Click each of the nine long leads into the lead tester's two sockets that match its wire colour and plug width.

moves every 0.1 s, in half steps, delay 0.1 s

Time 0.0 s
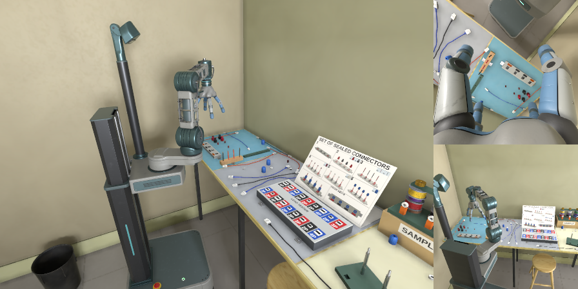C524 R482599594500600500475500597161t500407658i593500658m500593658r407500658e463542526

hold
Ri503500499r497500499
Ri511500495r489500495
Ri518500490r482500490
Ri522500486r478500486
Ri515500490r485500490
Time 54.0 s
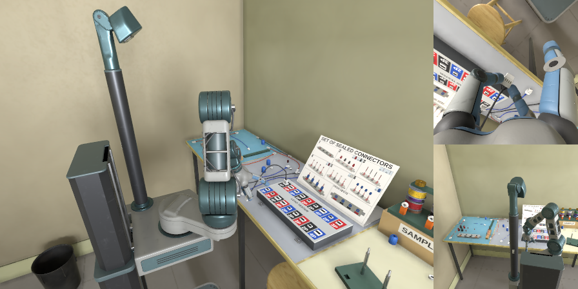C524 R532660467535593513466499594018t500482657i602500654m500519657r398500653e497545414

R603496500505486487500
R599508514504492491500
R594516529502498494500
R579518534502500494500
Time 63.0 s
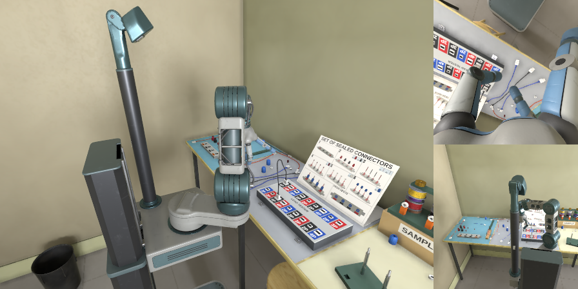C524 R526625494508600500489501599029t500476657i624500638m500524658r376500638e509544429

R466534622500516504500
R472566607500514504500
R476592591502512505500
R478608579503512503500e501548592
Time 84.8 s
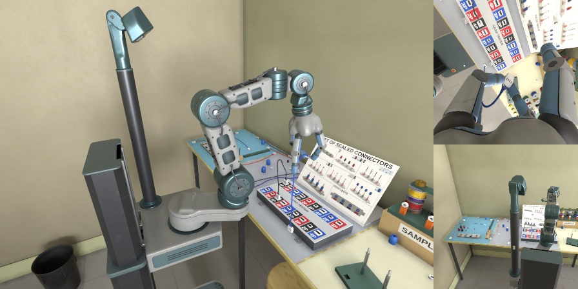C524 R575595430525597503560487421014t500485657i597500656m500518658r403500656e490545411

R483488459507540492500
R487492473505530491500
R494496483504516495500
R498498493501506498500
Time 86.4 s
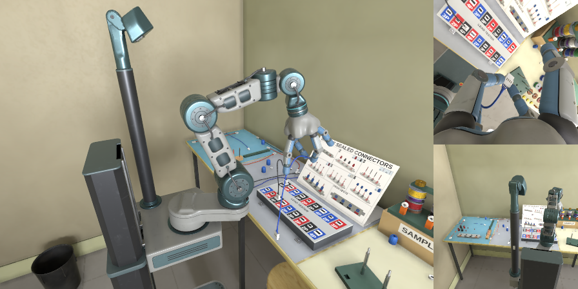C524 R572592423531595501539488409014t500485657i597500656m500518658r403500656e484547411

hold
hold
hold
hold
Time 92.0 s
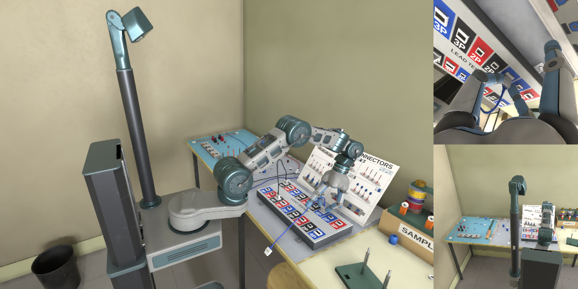C524 R605665448467593485541500409017t500483658i603500653m500518659r396500653e562576441

hold
R501502503t500511495i503500498m500482491r497500499
R501504503t500519489m500471482
R499510502t500524485i499500500m500463474r501500501
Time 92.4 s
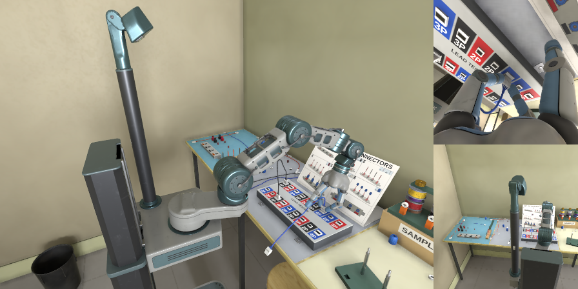C524 R605665449467593485541500409015t500484657i605500652m500518658r394500652e563577441

R497514501i496500502r503500502
R497520501i494500503
R498524499i495500503r503500501
R498522499500500500500i496500502
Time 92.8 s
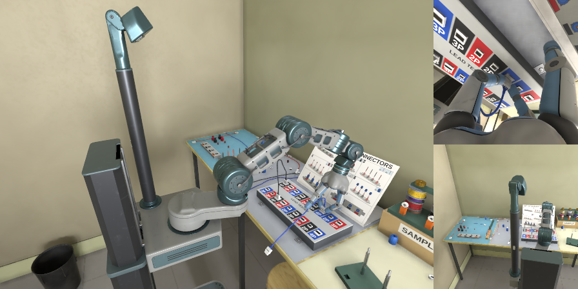C524 R605667448468593485541500409014t500485656i600500654m500518658r397500654e563577441

hold
Ri498500501m500464475r504500502
hold
hold
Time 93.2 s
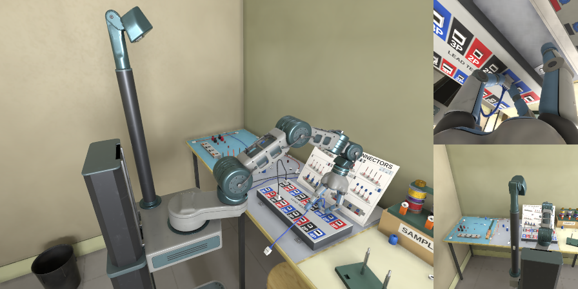C524 R605667448468594485541499409014t500485656i598500656m500518658r400500655e563577441

hold
hold
hold
R500508500502500494500e492486486
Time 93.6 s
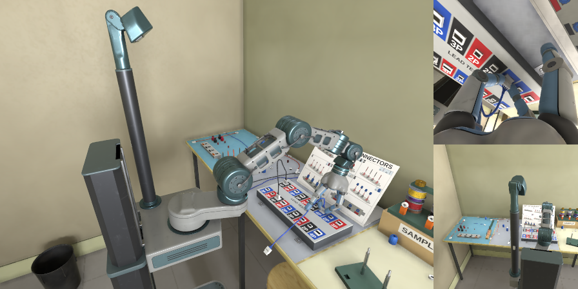C524 R605667448468594485541499409014t500485656i598500656m500518658r401500655e563577441

R498502499507500488500t500522487m500464476r501500500
R496502499509498482500t500515491i507500496m500473483r494500497
R496502499508500484500t500502498i515500491m500490494r485500491
R498500499506500489500t500493501i519500488m500504499r480500488
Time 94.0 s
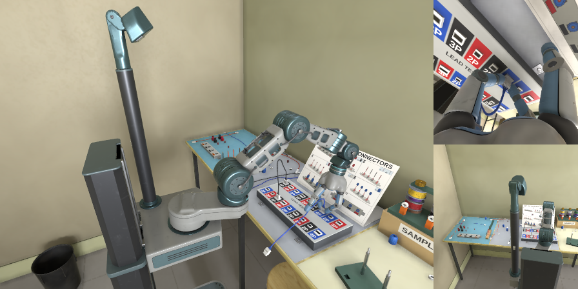C524 R605667448479597489541499409016t500484656i603500653m500518658r396500653e558569437

R500498500t500492501i519500487m500506500r482500488
R504490501504500495500t500492501i514500489m500506500r487500490
R507480503505500491500t500496500r492500493
R514470503508500486500t500499500m500501500r496500496
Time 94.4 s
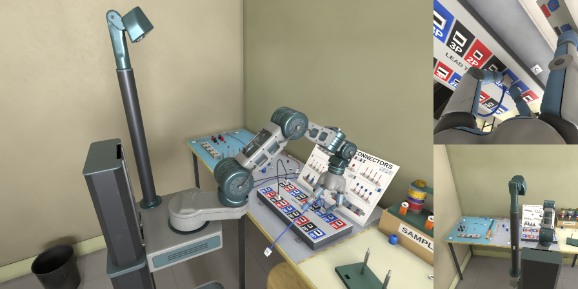C524 R605665449483598492541499409030t500475657i623500639m500524657r378500640e556566436

R522460509510500480500t500501500
R535450515512500475500m500499500
R543442521514500469500
R553436524517500468500
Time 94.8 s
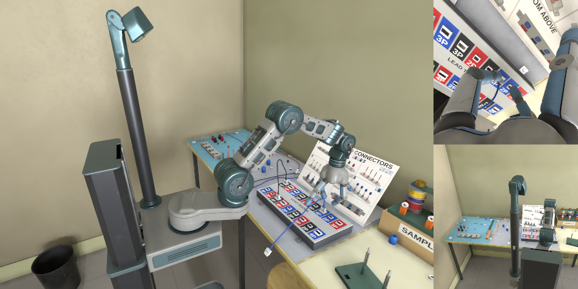C524 R613655452501600500541499409029t500476657i624500638m500524657r376500638e550559433

R556432528517500468500
R558428526513500473500
R557424526510500478500
R545422522
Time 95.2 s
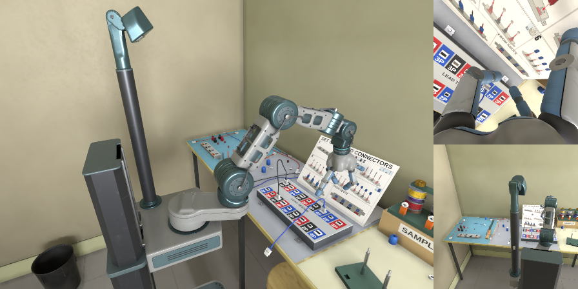C524 R625639458521597509541500409029t500476657i624500638m500524657r376500638e546555431

R533422515500500500500
R519428507495500507500
R509442504494500511500
R504466501496500509500
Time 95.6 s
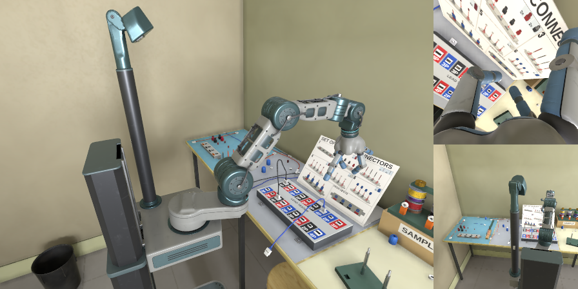C524 R630624460518598508541500409029t500476657i624500638m500524657r376500638e549558434

hold
hold
hold
R488494493499490502500
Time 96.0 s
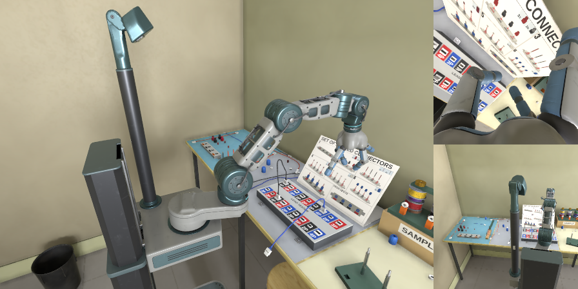C524 R630623460516598507541500409029t500476657i624500638m500524657r376500638e551560434

R475486486499476504500
R459474478496462505500
R446468473496448505500
R432458466493434502500
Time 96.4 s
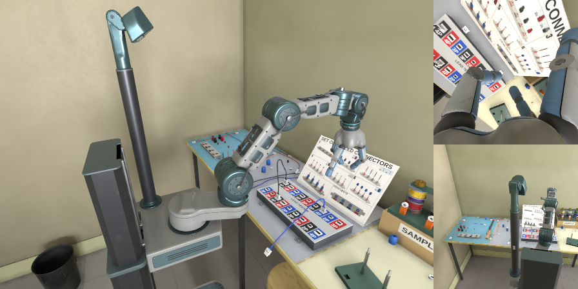C524 R622618456511599508564499423029t500476657i624500638m500524657r376500638e546555429

R418452456490424498500
R407450456487418495500e413454452
R404452455486414492500e404460455
R404462453481412493500e401468467
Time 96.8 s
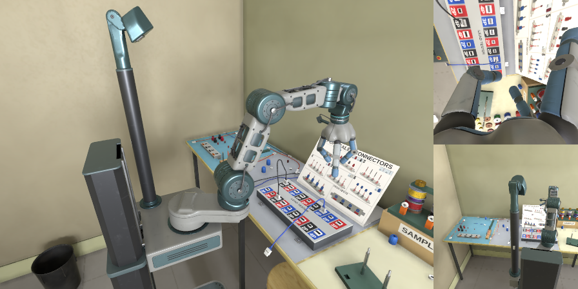C524 R604608447512599506595491471029t500476657i624500638m500524657r376500638e528546420

R404474455476412495500
R404486455475414499500
R404498453474414501500
R406518454476412508500
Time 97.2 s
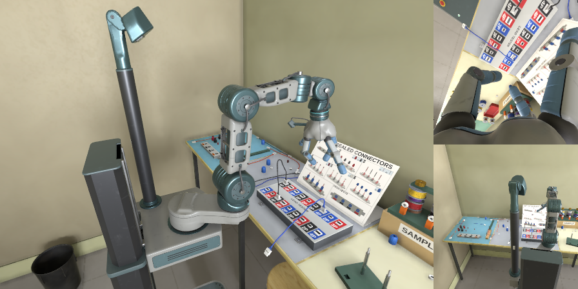C524 R584604437514599498593488536029t500476657i624500638m500524657r376500638e508542414

R410540455477414515500
R419574459481424510500
R429602462487434501500
R437616470493444495500
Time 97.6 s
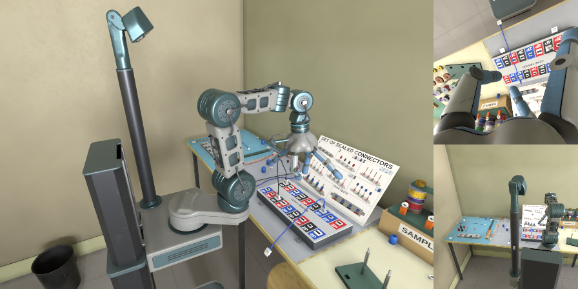C524 R567619428512599491559500581029t500476657i624500638m500524657r376500638e495544404

R446616473496452494500
R457596479499462497500e483504455
R468572483499472497500e512492447
R473560486499478497500e528484449
